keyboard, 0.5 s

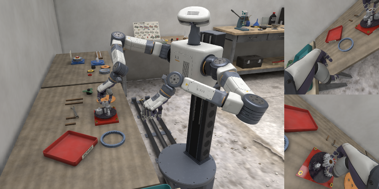R -227 595 1132, 0 100 0, -99 0 -17, 19, tips 15 23 124, 15 68 125, 6 45 63, -10 42 56, -22 41 51. L 40 543 856, 0 100 0, 97 0 23, 33, tips 15 -14 124, 15 -79 125, 6 -44 74, -9 -40 66, -21 -39 59. Base. Camera 705, 0 44 90, 100 1 0

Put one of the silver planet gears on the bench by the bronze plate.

R> a87 f4 w84 x15
